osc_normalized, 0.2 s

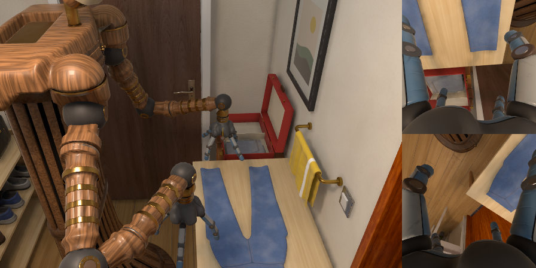R 364 -313 317, 0 -1 -100, 99 -16 0, 195, tips 0 -110 179, 146 0 157, 0 109 179, -146 0 157. L 560 318 208, 0 1 -100, -77 -64 0, 195, tips 0 110 179, 143 0 160, 0 -110 179, -138 0 164. Base. Camera 381 -1128 1341, 4 81 -58, 100 -5 -1

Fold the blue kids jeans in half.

[-0.006, -0.005, -0.107, 0.000, 0.000, 0.000, -1.00, 0.000, 0.000, 0.000, 0.000, 0.000, 0.000, 0.000, 0.000, 0.000, 0.000, 0.000, 0.000, -0.004, 0.002, -0.107, 0.000, 0.000, 0.000, -1.00, 0.000, 0.000, 0.000, 0.000, 0.000, 0.000, 0.000, 0.000, 0.000, 0.000, 0.000, 0.000, 0.000, 0.000, 0.000]
